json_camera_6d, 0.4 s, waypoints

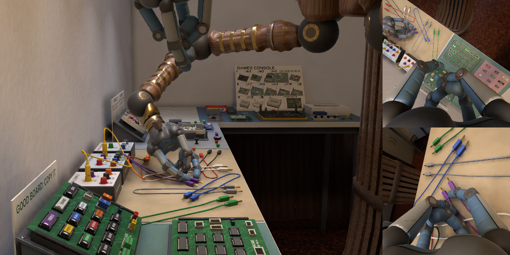R -3 138 1270, 55 75 -37, -50 65 57, 0, tips 0 20 149, 19 0 179, 0 -24 108, -20 0 179. L -9 -127 800, 20 86 48, 97 -11 -22, 0, tips 0 -20 149, 20 0 179, 0 24 108, -20 0 179. Base. Camera 383, 0 -98 -18
{"right": {"position": [-0.003, 0.138, 1.270], "rotation": [-0.664, 0.132, -0.736, -0.502, 0.650, 0.570], "gripper": 0.000, "thumb": [0.000, 0.020, 0.149], "index": [0.019, 0.000, 0.179], "middle": [0.000, -0.024, 0.108], "ring": [-0.020, 0.000, 0.179]}, "left": {"position": [-0.009, -0.127, 0.800], "rotation": [0.137, -0.506, 0.852, 0.970, -0.106, -0.219], "gripper": 0.000, "thumb": [0.000, -0.020, 0.149], "index": [0.020, 0.000, 0.179], "middle": [0.000, 0.024, 0.108], "ring": [-0.020, 0.000, 0.179]}, "base": [0.000, 0.000, 0.000]}

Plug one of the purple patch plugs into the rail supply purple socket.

{"right": {"position": [0.004, 0.141, 1.264], "rotation": [-0.665, 0.136, -0.734, -0.501, 0.649, 0.573], "gripper": 0.000, "thumb": [0.000, 0.026, 0.143], "index": [0.020, 0.001, 0.179], "middle": [0.000, -0.026, 0.114], "ring": [-0.020, 0.000, 0.179]}, "left": {"position": [-0.009, -0.127, 0.799], "rotation": [0.137, -0.506, 0.852, 0.970, -0.106, -0.219], "gripper": 0.000, "thumb": [0.000, -0.026, 0.143], "index": [0.020, 0.000, 0.179], "middle": [0.000, 0.026, 0.114], "ring": [-0.020, 0.000, 0.179]}, "base": [0.000, 0.000, 0.000]}
